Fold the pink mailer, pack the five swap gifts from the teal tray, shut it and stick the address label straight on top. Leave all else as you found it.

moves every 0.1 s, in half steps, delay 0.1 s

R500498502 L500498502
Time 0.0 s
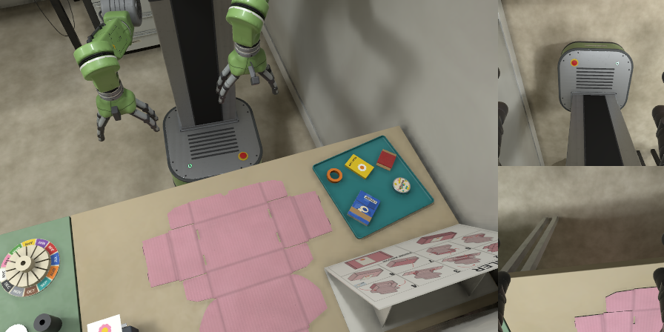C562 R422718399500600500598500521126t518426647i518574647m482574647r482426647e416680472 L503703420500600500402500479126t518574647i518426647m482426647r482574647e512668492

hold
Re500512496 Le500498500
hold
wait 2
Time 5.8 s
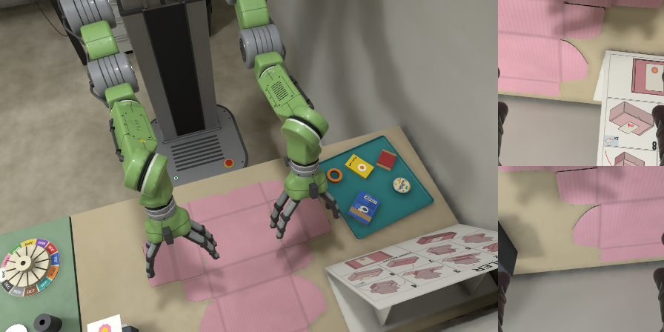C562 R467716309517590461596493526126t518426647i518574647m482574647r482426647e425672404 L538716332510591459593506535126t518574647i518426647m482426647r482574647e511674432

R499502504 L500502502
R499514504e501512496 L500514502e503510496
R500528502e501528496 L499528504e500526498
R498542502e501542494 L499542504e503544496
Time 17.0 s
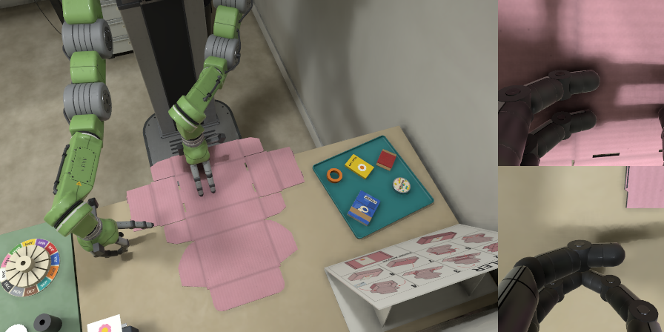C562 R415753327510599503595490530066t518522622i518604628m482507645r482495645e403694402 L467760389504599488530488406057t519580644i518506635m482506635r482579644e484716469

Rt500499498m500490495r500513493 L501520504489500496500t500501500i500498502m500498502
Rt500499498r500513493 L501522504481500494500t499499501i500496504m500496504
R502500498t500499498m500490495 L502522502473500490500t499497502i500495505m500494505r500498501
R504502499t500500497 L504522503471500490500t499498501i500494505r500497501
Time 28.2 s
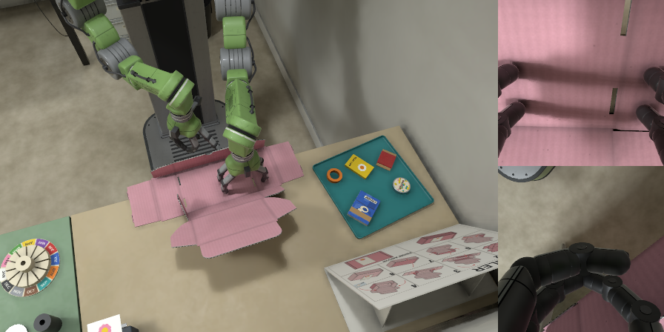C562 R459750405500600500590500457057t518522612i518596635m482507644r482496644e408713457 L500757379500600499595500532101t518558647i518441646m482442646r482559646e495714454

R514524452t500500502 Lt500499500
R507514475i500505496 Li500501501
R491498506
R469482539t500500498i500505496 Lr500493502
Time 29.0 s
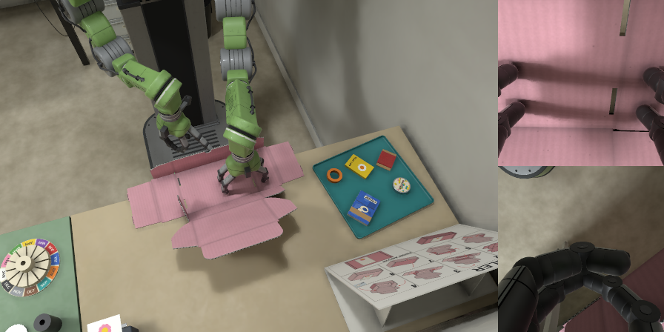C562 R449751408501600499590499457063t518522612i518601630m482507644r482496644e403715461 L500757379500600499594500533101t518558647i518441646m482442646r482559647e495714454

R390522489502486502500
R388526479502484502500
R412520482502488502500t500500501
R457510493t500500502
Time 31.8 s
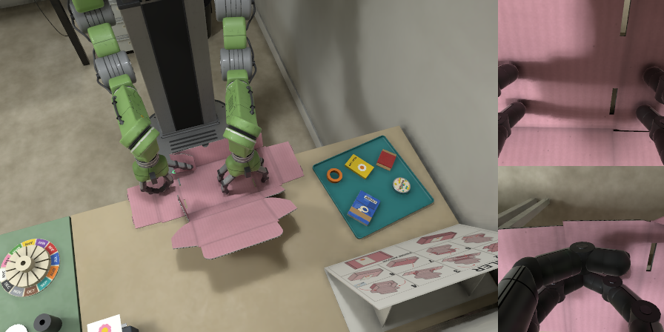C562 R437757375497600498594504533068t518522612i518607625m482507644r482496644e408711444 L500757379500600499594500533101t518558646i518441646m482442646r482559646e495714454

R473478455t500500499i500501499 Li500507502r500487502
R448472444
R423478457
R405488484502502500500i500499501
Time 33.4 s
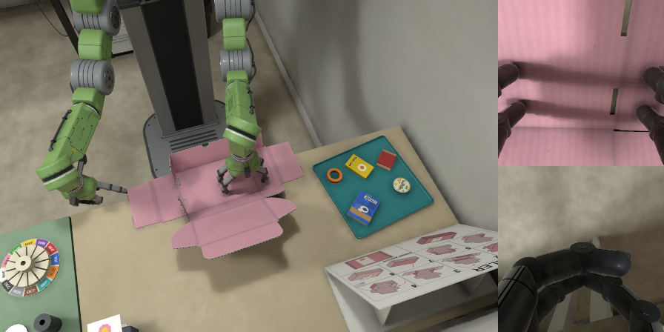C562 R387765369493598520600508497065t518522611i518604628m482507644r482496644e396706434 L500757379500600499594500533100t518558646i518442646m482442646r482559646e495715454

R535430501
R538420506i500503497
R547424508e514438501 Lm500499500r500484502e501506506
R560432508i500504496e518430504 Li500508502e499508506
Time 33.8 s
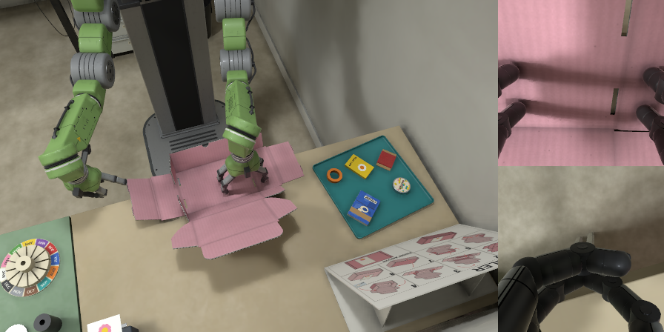C562 R394752370493598518600508497064t518522611i518602630m482507644r482496644e397701435 L500757379500600499594500533100t518558646i518442646m482442646r482559646e495715454

R567438512t500500501
R572446515t500500502i500501499
R578456516i500500499 Li500509502
R583468515
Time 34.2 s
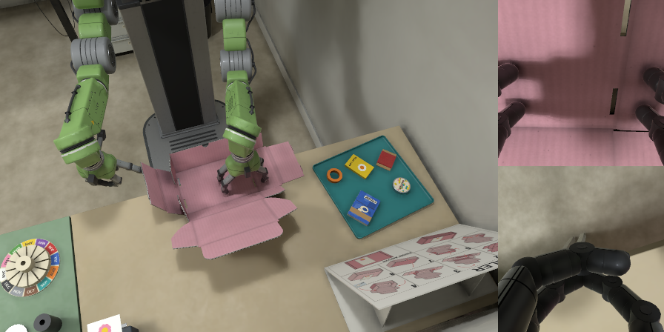C562 R408739373493598519600508497065t518522612i518603629m482507644r482496644e401689436 L500757379500600499594500533100t518558646i518441646m482442646r482558646e495715454

R586480518t500500499i500501498 Lr500484502
R568488516i500505495
R533496509i500504497
R489502496i500502499
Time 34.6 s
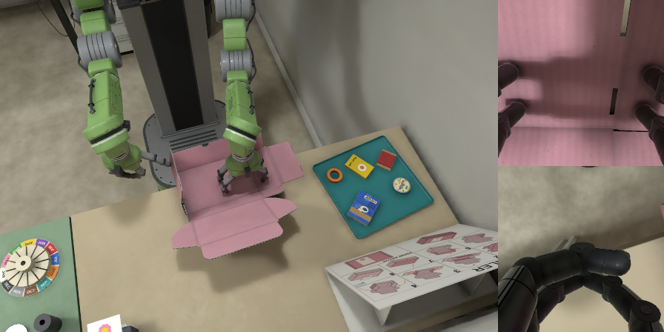C562 R423735376493598519600508497062t518522612i518601630m482507644r482496644e406686437 L500757379500600499594500533100t518558646i518441646m482442646r482558647e495715454

R444510486t500500501i500499502 Li500510502
R420520481t500500502i500496504
R416532482
R418538483i500501500e477516493
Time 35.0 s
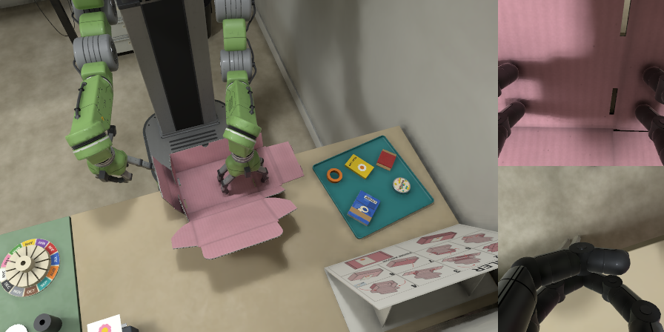C562 R411738373494598519600507497062t518522613i518600631m482507644r482496644e403688436 L500757379500600499594500533100t518558646i518441646m482442646r482558647e495715454

R422542484t500500499i500503497 Li500511502
R419532485i500503497
R413512486i500503497
R431500490
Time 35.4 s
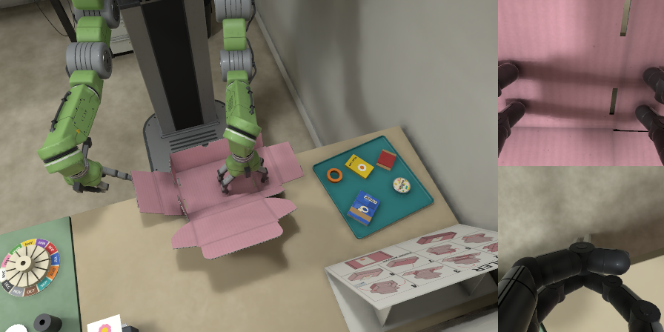C562 R394745370494598520600507497061t518522612i518600632m482507644r482496644e398691434 L500757379500600499594500533100t518558646i518441646m482442646r482558647e495715454

R466498495
Rt500500501i500505496
R502498500
Rt500500502i500502498
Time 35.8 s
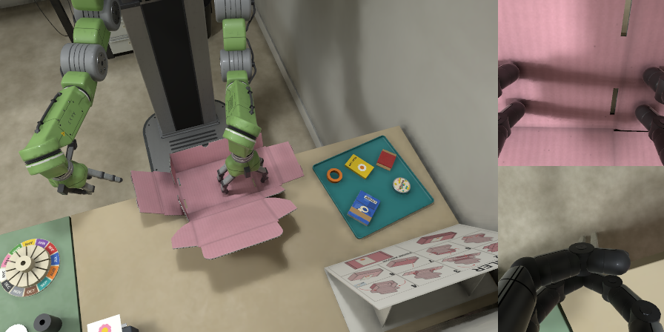C562 R387745368494598519600507497065t518522613i518604628m482507644r482496644e395691433 L500757379500600499594500533100t518558646i518442647m482442646r482558647e495715454

Ri500499500
Rt500500502i500499501
R502502498t500500499
Rt500500498
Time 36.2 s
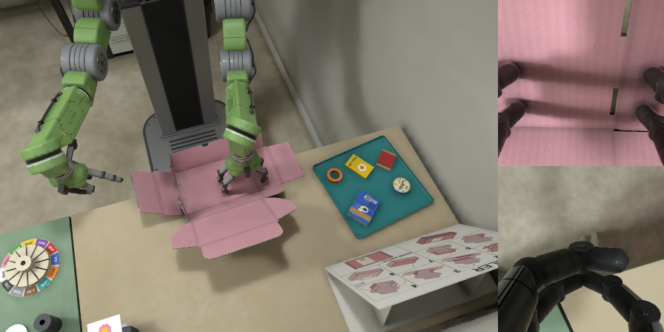C562 R387745368493598519600508497065t518522615i518604628m482507644r482496644e395691433 L500757379500600499594500533100t518558646i518442647m482442646r482558647e495715454

Rt500500497
hold
Li500511502
R505494497t500491513i500467519m500511502r500493501 L500514508
R528464485495494497500t500458533i500429521m500519502r500478502 L503486513
R555434473489486494500t500453531i500432514m500523502r500473502 L509454516i500511502r500485502
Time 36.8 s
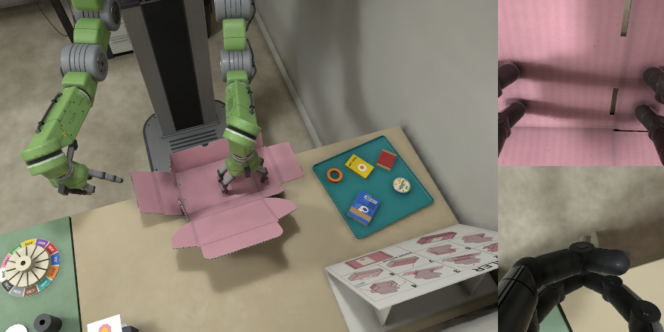C562 R388744367493598519600507497055t518518620i518589639m482511645r482494644e396690432 L500757379500600500594500533097t518558646i518444647m482442646r482554647e495715454

R573422474485480493500t500456519i500461502m500523501r500472502 L525428516500500500500i500499500r500499500
R585430483485478493500t500471505i500495497m500520500r500477500 L543426519i500493499r500511499
R601450497487476493500t500476502i500511499m500519500r500480500 L569446523i500491498r500513498
R613466505489474494500t500484500i500511500 L591466523r500511498
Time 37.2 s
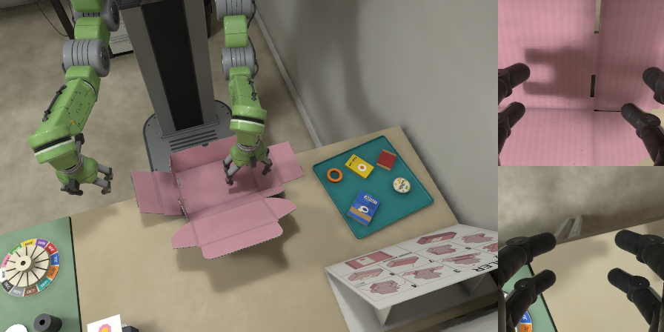C562 R402731362496599509599503510051t518469647i518537647m482535647r482466647e400685432 L505745382500600500594500533093t518558647i518448648m482442646r482547648e497711454

R616478510491474494500t500490499m500508500 L604480522
R618484510493476494500 L604484520
R618494514495482495500e537502500 L603488515498500498500r500501500
R615502518497490495500 L599492506497500493500
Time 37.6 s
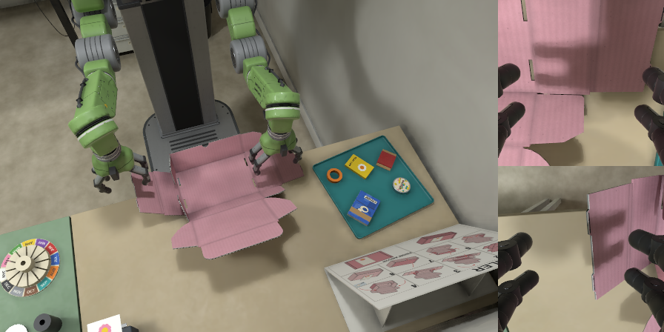C562 R430725364499600501595501530079t518452647i518547647m482547647r482453647e409685434 L529740387499600500595501533099t518558646i518442647m482442646r482558646e507705455

R614512522498496498500 L592506491496498489500
R614518524498498498500 L585520473493498484500
R613522526 L578532461492498480500
R611524525 L571538453490498478500
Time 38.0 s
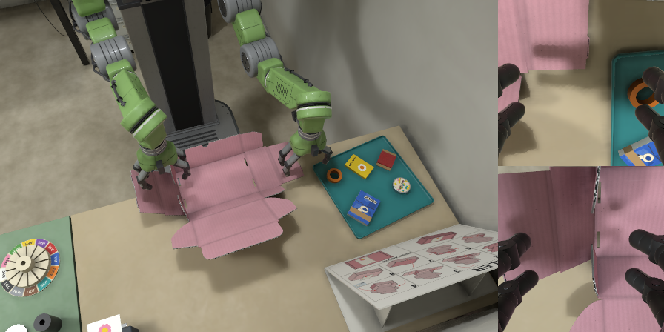C562 R452728368499600500594501533079t518452647i518547647m482548647r482453647e417687433 L546742385506600498594495533099t518558646i518442647m482442646r482558646e513706452

R603536524 L567538451488498477500
R590550519 L561534453488498477500
R557572512 L536522473491500484500
R523588505e507540504 L510506492
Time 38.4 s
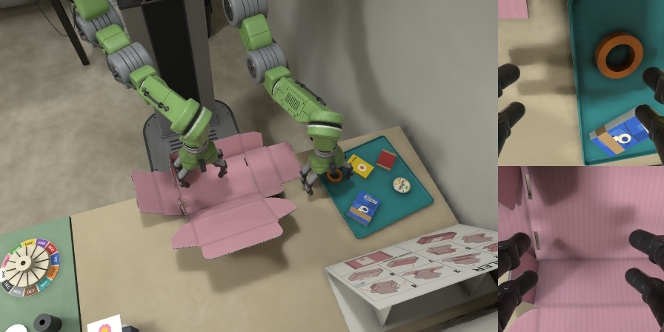C562 R475735373499600500594501533079t518452646i518547647m482548647r482453647e427692431 L563750375521598492592483535099t518558646i518442647m482442646r482558646e516706447

R505590503 L496498499
R500582502
R496564499
R496546499
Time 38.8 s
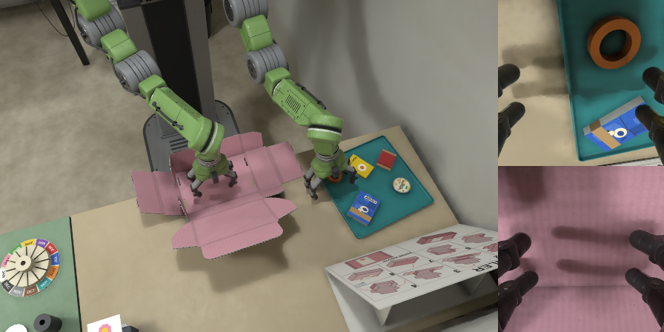C562 R479754373500600501594500533079t518452646i518547647m482548647r482453647e429700432 L564751373523597490592481535099t518558646i518442647m482442646r482558646e516706447

R496522499
R493522503i500501500
Ri500502500
Rr500501501
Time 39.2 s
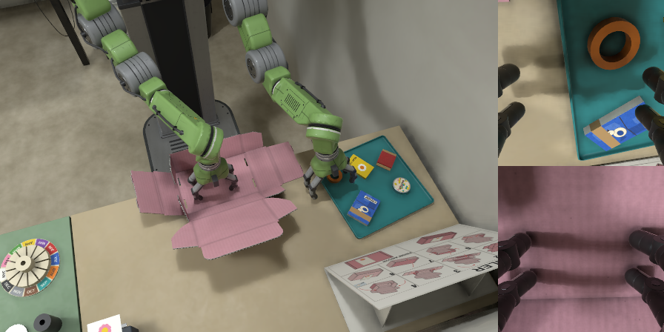C562 R479757373501600499594499533079t518452646i518547646m482547647r482451646e428701432 L564750373524597490592481535099t518558646i518442647m482442646r482558646e516706447

hold
Rm500502500
Ri500503501
Rr500501502
hold
Rr500502502
Ri500504501
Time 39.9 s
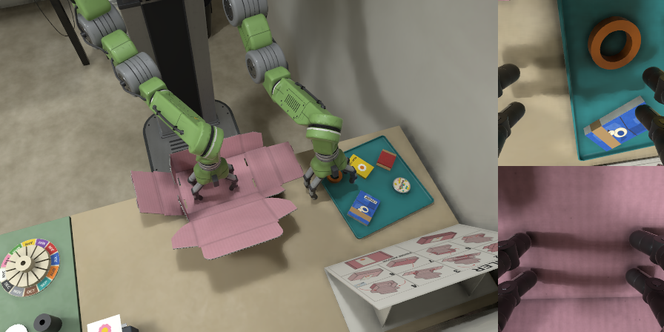C562 R479757373501600499594500533079t518452646i518547646m482548646r482452646e428701432 L564751373524597490592481535099t518558646i518442647m482442646r482558646e516706447

hold
Lt500482501i500497501m500515501r500485501
Lt500477501i500489498
Rm500499500 Lt500475500i500485496m500515501r500485501
Ri500505501 Lt500473495i500485496m500515500r500485500
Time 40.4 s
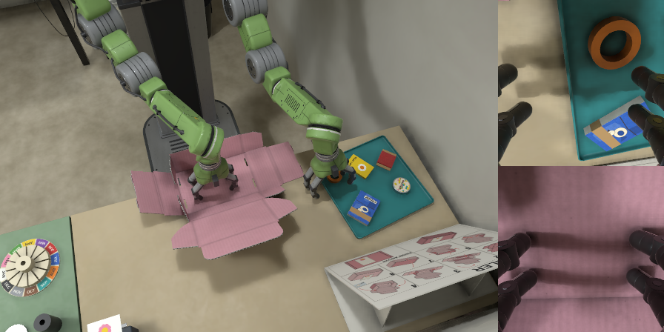C562 R479757373501600499594500533079t518452646i518547646m482549646r482452646e428701432 L564751373524597490592481535088t518543648i518439647m482451647r482548647e516706447

Lt500473492i500485495m500515499r500485499
Lt500474489i500487495m500515499r500485499
Lt500478489i500488495m500514498r500486498
Lt500482491i500491496m500514497r500486497
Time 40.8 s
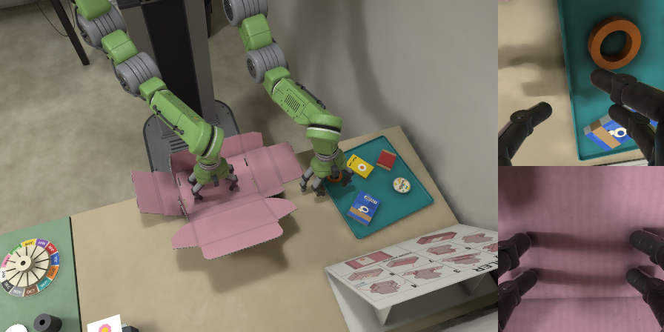C562 R479757373501600499594500533079t518452646i518547646m482548646r482452647e428701432 L564751373524597490592481535072t518507638i518419640m482470647r482530647e516706447

Lt500485493i500493497m500514496r500486496
Ri500506501 Lt500487494i500494497m500514496r500486496
Lt500487493i500494497m500513495r500487495
Lt500489493i500495497m500513494r500487494
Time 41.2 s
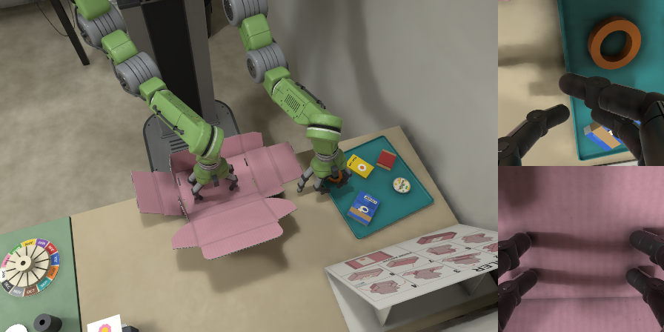C562 R479757373501600499594500533079t518452646i518547646m482548646r482452647e428701432 L564751373524597490592481535063t518489630i518411637m482485643r482515643e516706447

Li500495497m500512494r500487493
L481506494t500497496i500496497m500511495r500488493
Ri500507501 L446514485t500499498i500496498m500510496r500488493
L432508494499500504500m500510496r500488493
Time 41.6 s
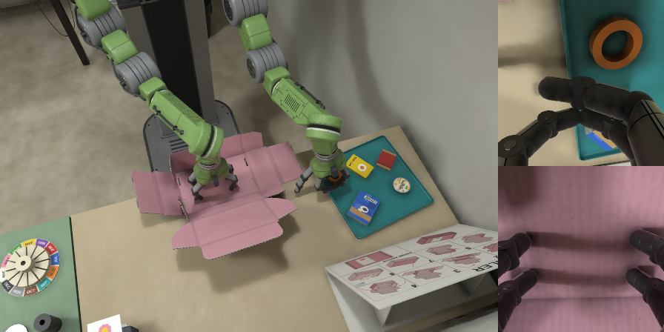C562 R479757373501600499594500533079t518452646i518547647m482548646r482452647e428701432 L562751373524597490592481535058t518479623i518405634m482494639r482506639e515706447

L444492523496502509500t500499498i500498499
L453484541495504515500t500499496i500495496m500511495r500488493
L446488542496504518500i500487490
Ri500508500 L437490526497502516500t500500497
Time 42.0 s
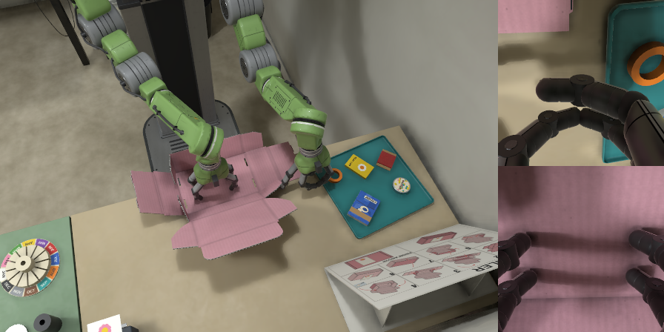C562 R479757373501600499594499533078t518452646i518546647m482548646r482451647e428701431 L549750377516598486593490534056t518478619i518405635m482494639r482505639e510712454

Ri500509500 L432496510498502512500t500500497i500492493
Rr500502501 L433504498t500500497i500492493
L436514485t500500497
L445526472
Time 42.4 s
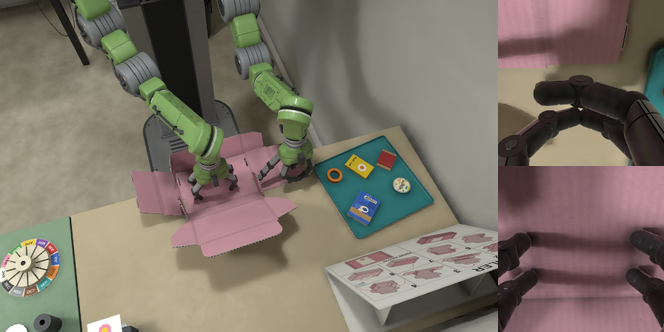C562 R479757373501600499594500533080t518452646i518548647m482548646r482452647e428701431 L535750379510598484594496533066t518478615i518395627m482494639r482505639e505714457

Ri500508500 L457536462t500500498i500496496
L472532468500500502500t500500498i500498498
L487514483i500503503
Ri500508500 L509492508i500506507
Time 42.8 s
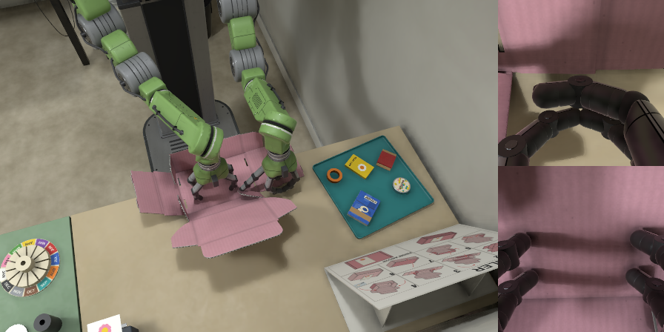C562 R479757373501600499594500533080t518452646i518548647m482548646r482453647e428701432 L527756372509598485594497533071t518478613i518391622m482494639r482505639e503714453

L534468534t500500499i500508508
Rr500500501 L560464543i500508508
L583474532i500502502
L590492529504500501500i500498498
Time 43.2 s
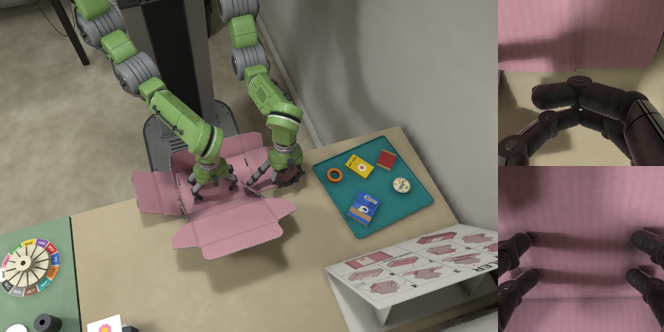C562 R479757373501600499594500533080t518452646i518548647m482548646r482453647e428701432 L533751378509598484594497533063t518478612i518398630m482494639r482505639e505715457

L579506541509500504500
Rr500500501 L558508567515500507500i500497497
L531502594518500510500i500497497
L511500613516496510500
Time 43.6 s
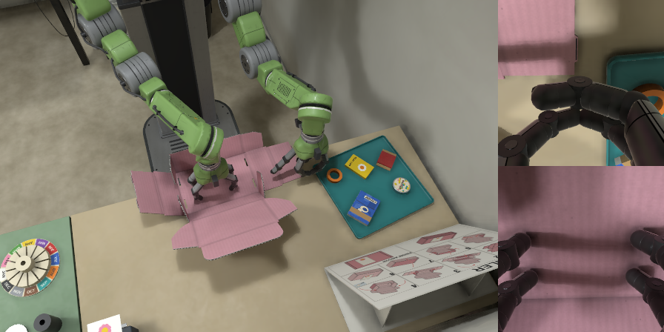C562 R479757373501600499594500533080t518452646i518548647m482548646r482452646e428701432 L549750388505599490594498533064t518478611i518398630m482494639r482505639e512713459

Rr500500501 L496504616513488507500i500497497
L482510615511478504500
L472516615508470502500
L458518602504468501500
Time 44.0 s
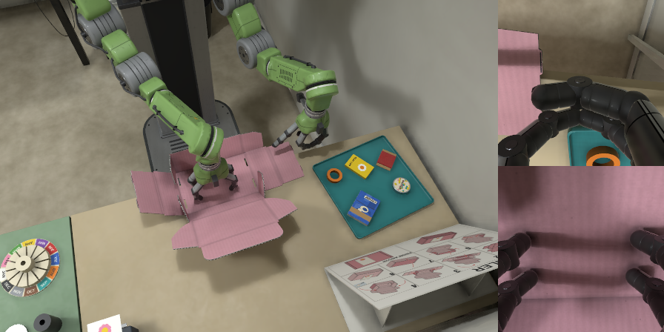C562 R479757373501600499594500533080t518452646i518548647m482548646r482452646e428701431 L548751416500600499590500543064t518478611i518397629m482494639r482505639e506717478

L441516578504470499500
L437512540505478497500
L446506493505492497500
L468500457505506497500i500497497
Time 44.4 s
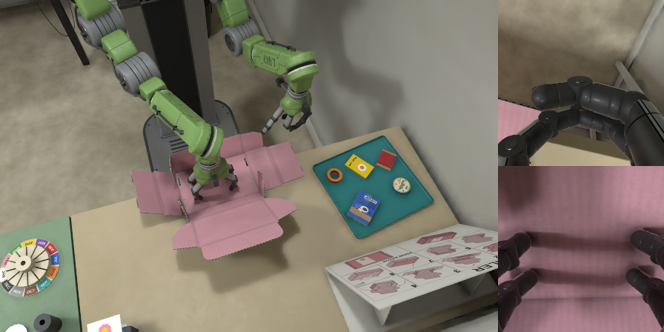C562 R479757373501600499594500533080t518452646i518548647m482548646r482452647e428701431 L537754429502600500581498559065t518478611i518397629m482494639r482505639e497720488

Rr500499501 L497492436504518499500
L507490426502526500500i500495495
L502488423500528502500
L487490426498526502500
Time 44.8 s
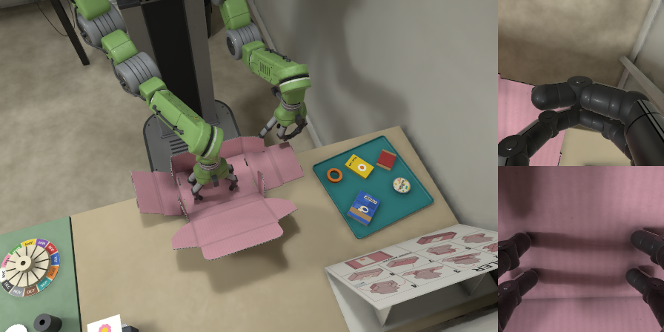C562 R479757373501600499594500533080t518452646i518548646m482548646r482452647e428701432 L536753417503600503587496549065t518478611i518397629m482494639r482505639e501718480

Ri500509500 L470494430498522500500i500496496
L453502443498516500500
L438512463i500498498
L431520488
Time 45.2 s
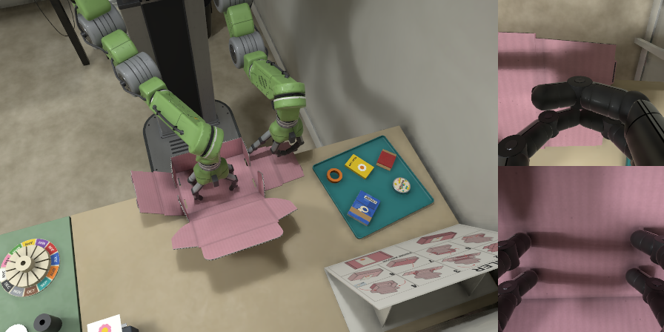C562 R479757373501600499594500533080t518452646i518548646m482548646r482452646e428701432 L530752403503600502594496534067t518478611i518394626m482494639r482505639e502716469

L430526510
L449524518
L475514511i500499499
Li500499499
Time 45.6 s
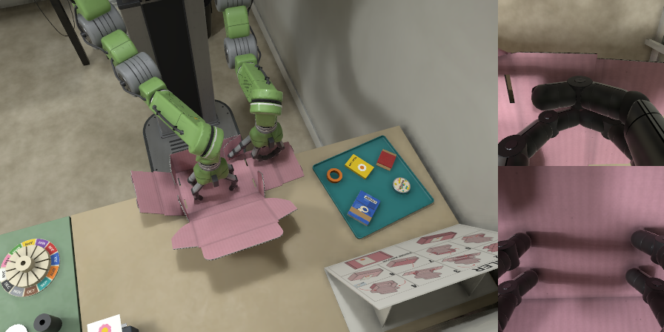C562 R479757373501600499594500533080t518452646i518548646m482548646r482452646e428701432 L516757403504600501594496534068t518478611i518393625m482494639r482505639e497720473

L500500500500502500500
Ri500508500
Rr500498501
hold
